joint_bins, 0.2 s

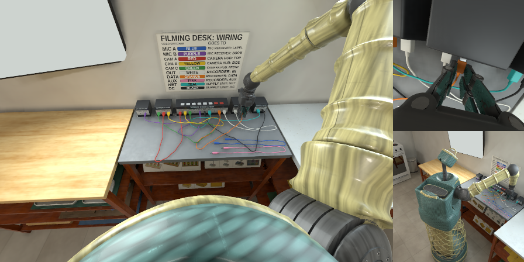R joints 136 44 -5 99 -48 -36 26, 667 -589 47, 2 -1 -100, -36 -93 0, 17. Torso joints 656. Base. Head -24 49. Camera 122 -33 702, 60 -27 -75, -40 -91 0

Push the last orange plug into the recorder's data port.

127 128 129 126 129 127 128 0 128 128 128 128 128 128
